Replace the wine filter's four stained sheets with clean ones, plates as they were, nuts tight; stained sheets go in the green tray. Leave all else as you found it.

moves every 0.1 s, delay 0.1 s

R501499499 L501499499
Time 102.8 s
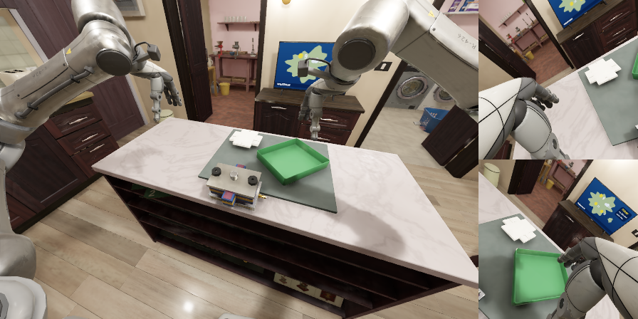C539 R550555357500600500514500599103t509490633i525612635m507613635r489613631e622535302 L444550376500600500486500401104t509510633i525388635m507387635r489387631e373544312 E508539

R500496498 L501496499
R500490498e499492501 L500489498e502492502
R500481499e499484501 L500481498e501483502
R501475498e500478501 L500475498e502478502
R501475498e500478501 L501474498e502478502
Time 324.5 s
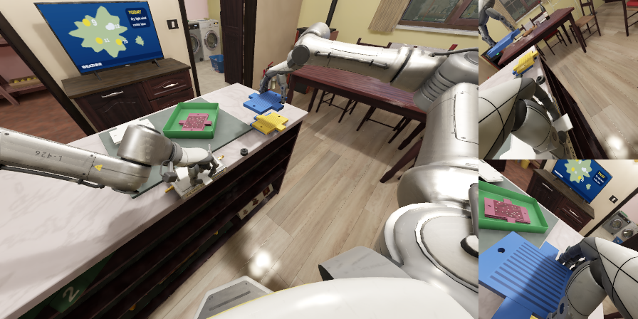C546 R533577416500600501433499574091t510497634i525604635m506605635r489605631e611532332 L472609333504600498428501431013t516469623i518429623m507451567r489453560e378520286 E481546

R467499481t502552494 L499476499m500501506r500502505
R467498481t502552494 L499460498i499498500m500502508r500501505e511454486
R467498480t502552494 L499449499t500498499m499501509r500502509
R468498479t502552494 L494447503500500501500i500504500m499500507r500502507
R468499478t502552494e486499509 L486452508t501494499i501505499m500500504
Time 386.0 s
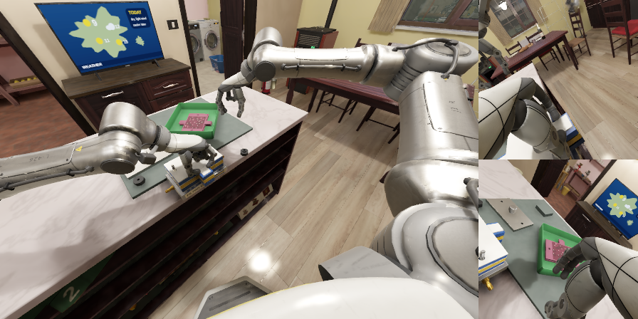C546 R492577386500600500411500546042t514523634i525581635m506581635r489544571e596529341 L472596333516599494421509440010t517467623i518431624m507451568r489453560e366561280 E481546

R464499488t500509498i500495499m500496499r500500499 Lt500501500i500498500
R463498488501499500500t500500501i501500500m501500500r500501500e469499512 L500499498500500500500t500502500
R464498488t499497500i500502500e468498511 L500492498t499507500i499495500m500500501r500500501
R464499488500499500500i500503501r500500501 L500479499t498508500m500501506r500502505
R465499488 L495466499500499501500t499505500i500499500
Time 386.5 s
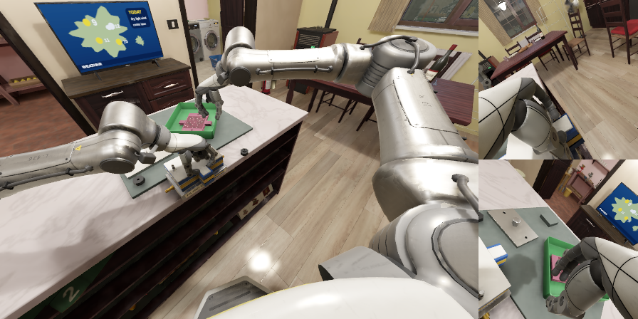C546 R473577380500600500410500545036t514525634i526578635m507578635r489544571e582529347 L473595332516599494420509440014t516470622i518428624m507451568r489453561e367560280 E481546

R465499488500499501500 L486459500501498502500t500503500i500498500m500501506r500501505
R465499487 L473464501501496503500t500501500m500501505r500501505
R465499488501499500500 L458479502501495504500m500500505r500501505
R464499488e466498504 L448491502501494505500t500499500
R464499488500499500500 L445496502501493506500m500500502r500501502
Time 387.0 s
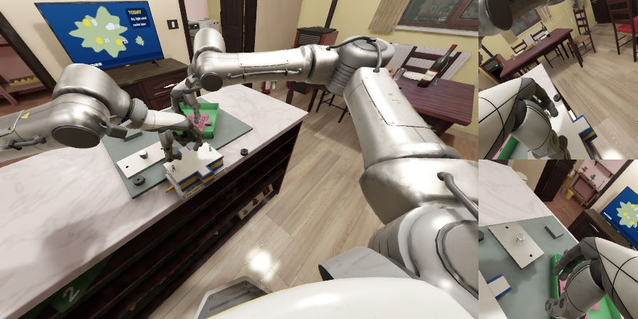C546 R455577375500600500410500543039t514523634i525579636m507578635r489544571e565530352 L461579333512599497423507436021t515476622i517424624m507453578r489456569e362547274 E481546

R464498488 L446497501501493507500
R466499489500499501500 L446497500501493507500
R466499489 L447497497501493505500t499503500i499497500e486488463
R466499488 L446497493501493504500t499505500i499495500
R465499488501499500500 L447497489500494503500
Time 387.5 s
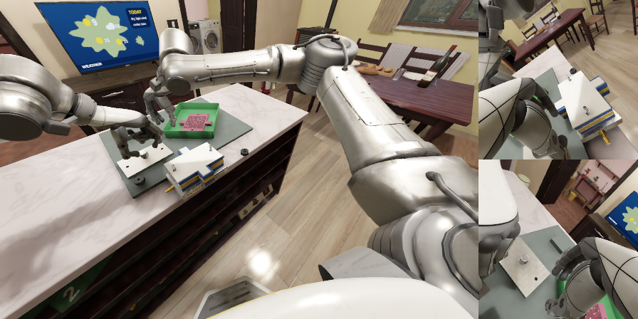C546 R436577369500600500409501542039t514523634i525579636m507578635r489544571e548529352 L432578334503600499432501427021t515475622i517423624m507453580r489457571e352541254 E481546

R465499488 L447498486500494502500
R466500489e465502494 L447499484500494501500
R467503489500499501500e466503493 L448499482500494501500
R471510490e469506493 L450499481500495500500
R476519491 L450499481500495500500
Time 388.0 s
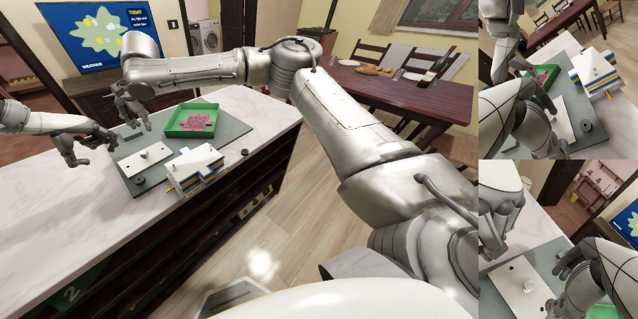C546 R417578364501600500409501540039t514523634i525579636m507578635r489544571e530530350 L404578327500600500440500420028t515480622i516419624m507453580r489457571e348535230 E481546

R483527494 L454498483500495501500
R492532497 L462498486499496501500
R498534499 L475499491499497501500
R501533500 L490499496
R502524499
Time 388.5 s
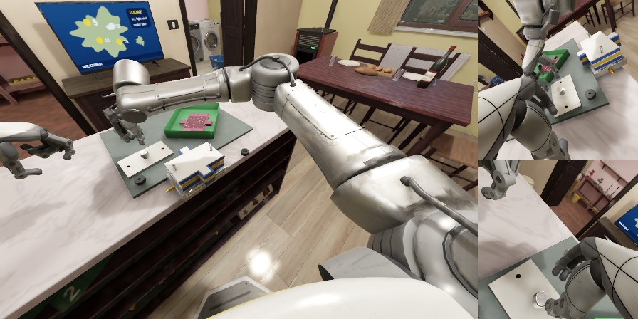C546 R409592361501600500408501540039t514523634i525579636m507578635r489544571e522538349 L382577320500600500446500416028t515480622i516419624m507453580r489457571e349530214 E481546

R502510499 L501499499
hold
hold
hold
hold
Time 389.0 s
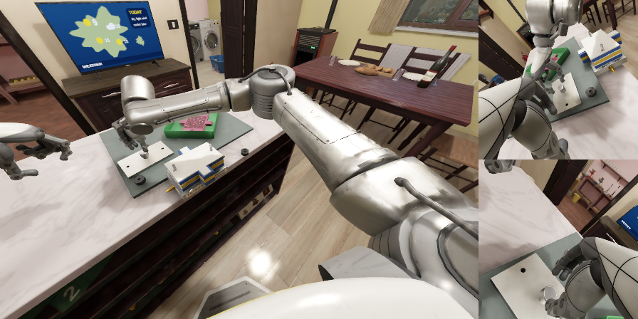C546 R409599361500600500408500540039t514523634i525579636m507578635r489544571e522543349 L381577319500600500447500415028t515480622i516419624m507453580r489457571e349530213 E481546

L502499500
R503499500 L503499500
L504499500
hold
hold
hold
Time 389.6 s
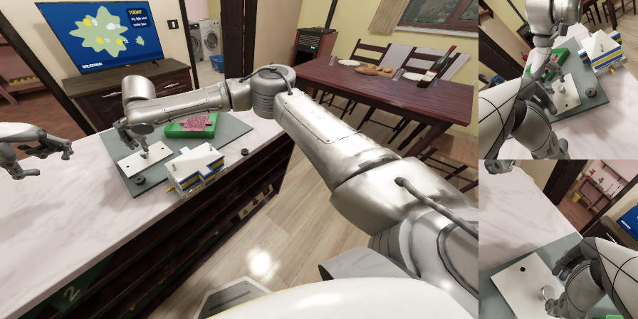C546 R409599361500600500408500540039t514523634i525579636m507578635r489544571e522543349 L381578319500600500447500415028t515480622i516419624m507453580r489457571e349530213 E481546

R503506500
R504513500
R504517500
R502515499
R501508499e497503499
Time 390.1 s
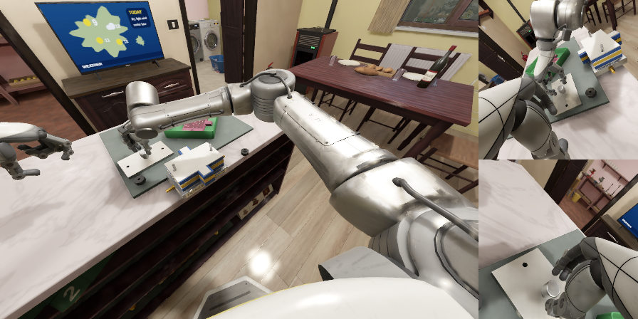C546 R410603362500600500408500540039t514523634i525579636m507578635r489544571e523546350 L381578319500600500447500415028t515480622i516419624m507453580r489457571e349530213 E481546

R501502499
hold
Rt500501500i500498500m500499500
Rt501504500i500494499m500495500
Ri500494499
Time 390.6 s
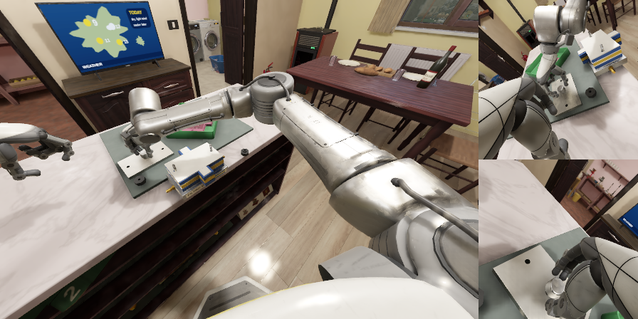C546 R410606362500600500408500540039t514523634i525578636m507578635r489544571e522547350 L381578319500600500447500415028t515480622i516419624m507453580r489457571e349530213 E481546

Rt501504500i500495500m500495500
Rt500503500m500495500
Rt500503500i500497500m500495500
Rt500503500i500495500m500495500
Rt500499500m500495500
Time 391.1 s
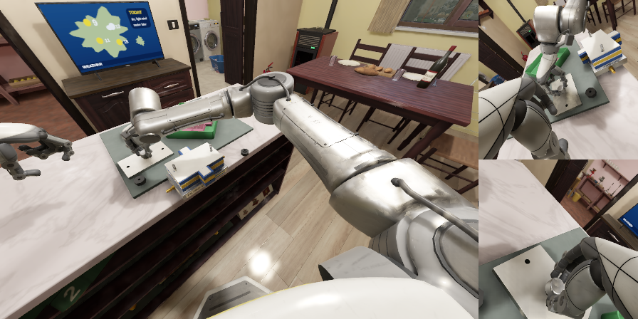C546 R410606362500600500408500540026t515528634i525571635m507570635r489544571e522547350 L381578319500600500447500415028t515480622i516419624m507453580r489457571e349530213 E481546

Rt500499500i500501500m499500500
Rt501517496i499493498m499493497r500500498
Rt504535488i498485495m499486493r500500497
Rt506544480i497479492m499480490r500500497
Rt505542480i497479491m499480490r500500497
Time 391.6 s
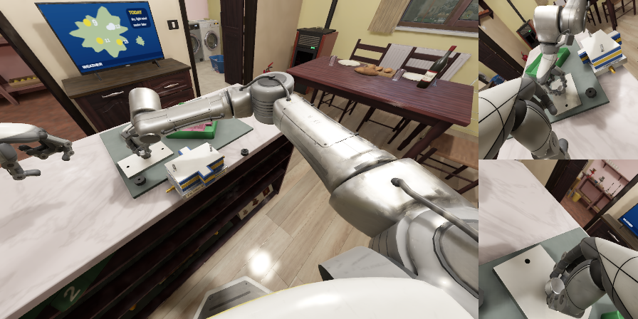C546 R410606362500600500408500540020t515531634i526568635m507567635r489544569e522547350 L381578319500600500447500415028t515480622i516419624m507453580r489457571e349530213 E481546

Rt505543479i496477490m499478489r500500497
Rt505542480r500500497
Rt505542480i495477491r500501497
Rt505543479r500501497
Rt506543479r500501497
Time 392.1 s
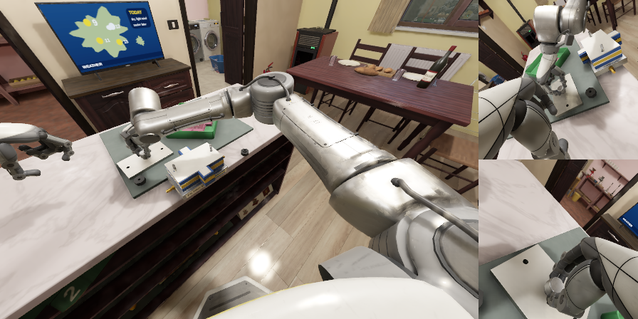C546 R410606362500600500409500540019t515531634i527567635m510567635r489544564e522547350 L381578319500600500447500415028t515480622i516419624m507453580r489457571e349530213 E481546

Rt506543479r500501497
Rt506543479
Rt506543479r500501499
R502498499t506543479i496478491r500501499
R502491499t506543479
R501481499t506543479
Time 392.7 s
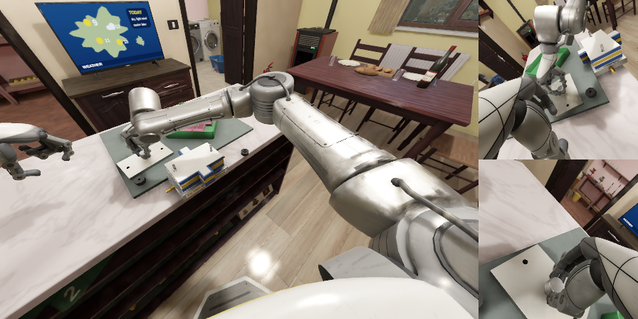C546 R410606362500600500408500540019t515531634i527567635m510567635r489546561e523547350 L381578319500600500447500415028t515480622i516419624m507453580r489457571e349530213 E481546

R501464499t506543479
R501449499t507543479m495477488
R502442498t507543479
R505442497t507543479m499478489e500466495
R516449494t506542479i494475489m505488494e511469498
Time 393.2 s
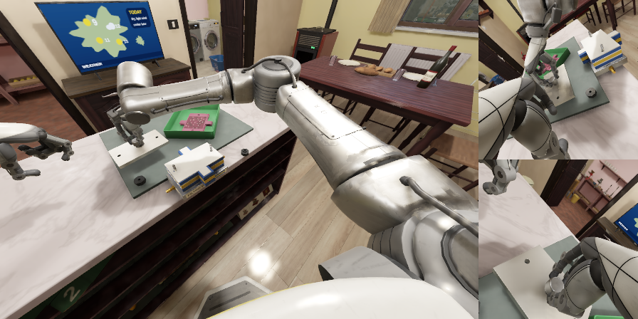C546 R410588361500600500408500540015t516533634i528568636m500560633r489546560e523537349 L382578319500600500447500415028t515480622i516419624m507453580r489457571e349530213 E481546

R530457490500501500500t506541479i494474489e525475502
R543473486t506540480m504486493e537484506
R552486484500502500500t505539481i494471488m502483491e545491507
R554496482t505538481e549496506
R555498482499502499500t505539481e548497503
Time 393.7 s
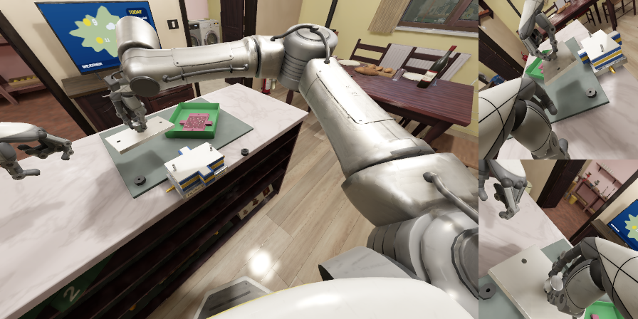C546 R426571356500600501409499542015t516535633i530569636m504564635r489546560e539525351 L382578319500600500447500415028t515480622i516419624m507453580r489457571e349530213 E481546

R554498482499502499500t505539480i490473488e548498501
R554498482t505539480e548497498
R554500482499502500500t505539480i489473487e548497495
R551503483t505539480i489472487e545500493
R535510488t505539480e531506496
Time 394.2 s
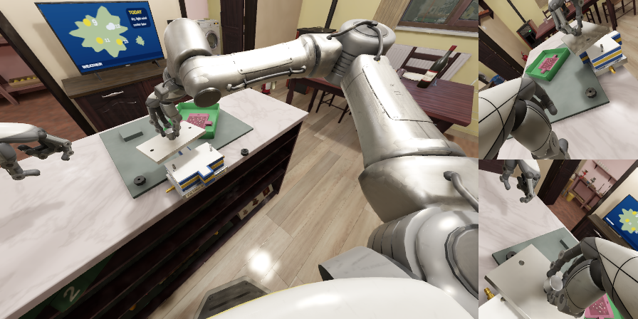C546 R454571347499600501411499545013t516535633i533567635m503562634r489546560e566523350 L381578319500600500447500415028t515480622i516419624m507453580r489457571e349530213 E481546

R518516493t505539480i489470486m502486492e514511500
R506512497t504536482i494468486e503507501
R502504499t504535483i494467486m504485492
Rt504535483i492465484
Rt504535483m501485492
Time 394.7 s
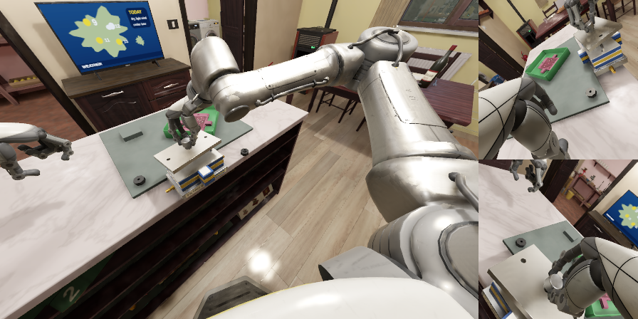C546 R463577344500600500411500545013t516537632i531571636m505562634r489546560e575526349 L381578319500600500447500415028t515480622i516419624m507453580r489457571e349530213 E481546

Rt504535483i488465484m498485492
Rt504536483
R501498499501502500500t504536482m501485491
R502498499502503501500t504536482i492465483m502485491
R503498498503504501500t504536482i492464483
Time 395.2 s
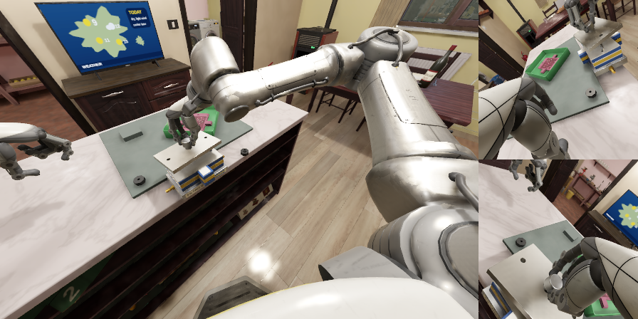C546 R463577344500600500411500546014t516537633i529572636m504562634r489546560e574526349 L381578319500600500447500415028t515480622i516419624m507453580r489457571e349530213 E481546

R504499498504505501500t504535482m500486492
R503499499504506501500t504536482
R503500499504506502500t504536482
R503500499504506502500t504535483m501485492
R504499499504506501500t503535483
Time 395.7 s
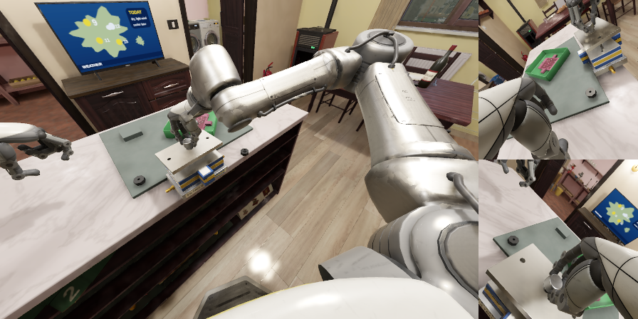C546 R464577344498600507416495554014t516536633i528572636m504562634r489546560e574527350 L381578319500600500447500415028t515480622i516419624m507453580r489457571e349530213 E481546

R503499498504506501500t503535483
R503499498504506501500t503536482i493465483m502485491
R503499498504505501500t503536482
R503499498504505501500t503536483m501485492
R502498499503504501500t503536482m500486492
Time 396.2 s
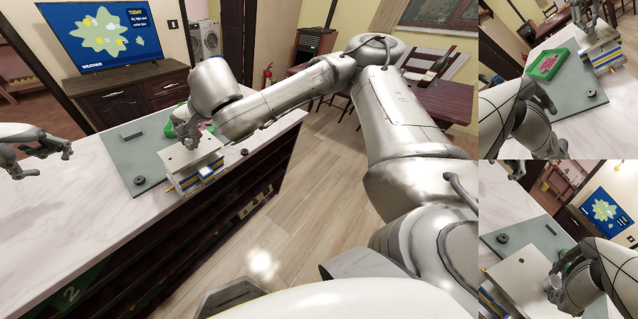C546 R465578344498599515422489562014t516536633i530571636m506562634r489546560e571529351 L381578319500600500447500415028t515480622i516419624m507453580r489457571e349530213 E481546

Rt503536482i491465484
Rt503536483m501485492
Rt503536482i492465484
Rt503536483i493465484
Rt503536483
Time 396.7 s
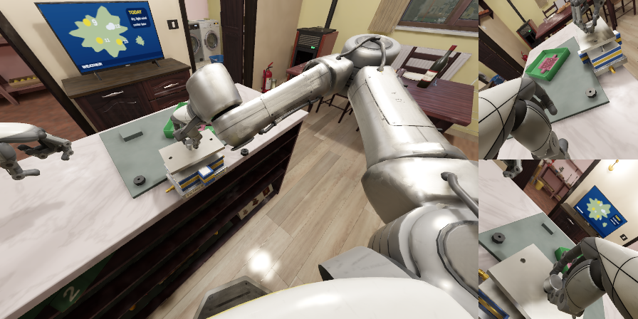C546 R465579344498598517425487565014t516536633i527572636m504561634r489546560e570529351 L381578319500600500447500415028t515480622i516419624m507453580r489457571e349530213 E481546

Rt502536483
R502498499500499501500t502536482
R502498499499497501500t502536482
R502498499498496501500t502536482
R501498499498496500500t502536483
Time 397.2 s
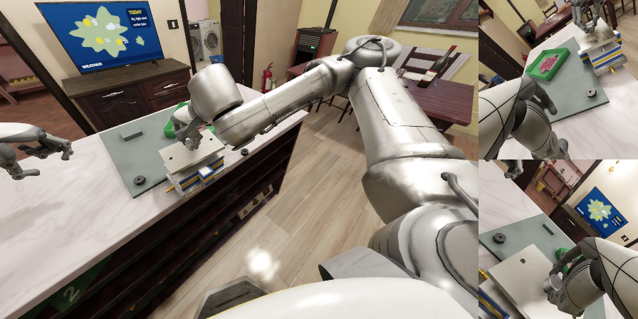C546 R465579344497599517424487563014t516536633i528571636m504561634r489546560e571530351 L381578319500600500447500415028t515480622i516419624m507453580r489457571e349530213 E481546

R501498498499497500500t502536483
R501498498499497501500t502536483
R501498499498497501500t501536483
R502498499498496500500t501536483
R502498499498496500500t501536483
